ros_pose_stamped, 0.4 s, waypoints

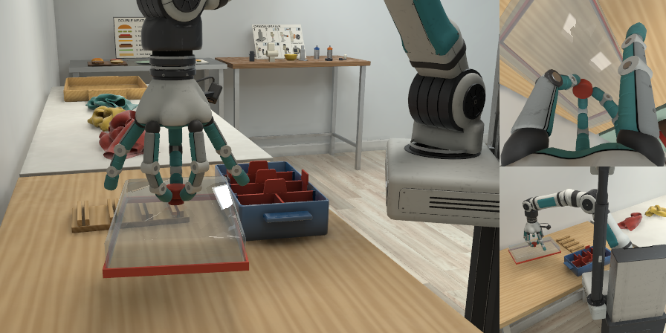R 456 463 1027, 0 0 -100, -32 95 0, 28, tips 0 -20 147, 94 -31 144, 13 18 146, -14 19 147, -90 -29 144. Base. Camera 196 1197 1262, 20 -94 -26, -98 -21 0
pose: {position: {x: 0.4561, y: 0.4627, z: 1.0274}, orientation: {x: -0.161, y: 0.987, z: 0.002, w: 0.001}}
gripper: {position: 0.0279}
thumb: {thumb_x: 0.0000, thumb_y: -0.0204, thumb_z: 0.1467}
index: {index_x: 0.0944, index_y: -0.0308, index_z: 0.1435}
middle: {middle_x: 0.0132, middle_y: 0.0178, middle_z: 0.1462}
ring: {ring_x: -0.0135, ring_y: 0.0189, ring_z: 0.1468}
little: {little_x: -0.0905, little_y: -0.0292, little_z: 0.1444}
base: {forward: 0.0000, left: 0.0000, turn_left: 0.000}

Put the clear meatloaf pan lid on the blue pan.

pose: {position: {x: 0.4379, y: 0.3657, z: 1.0427}, orientation: {x: -0.177, y: 0.984, z: 0.000, w: -0.003}}
gripper: {position: 0.0134}
thumb: {thumb_x: 0.0000, thumb_y: -0.0051, thumb_z: 0.1387}
index: {index_x: 0.0993, index_y: -0.0323, index_z: 0.1394}
middle: {middle_x: 0.0061, middle_y: 0.0070, middle_z: 0.1395}
ring: {ring_x: -0.0057, ring_y: 0.0068, ring_z: 0.1398}
little: {little_x: -0.0905, little_y: -0.0293, little_z: 0.1445}
base: {forward: 0.0001, left: 0.0000, turn_left: 0.000}
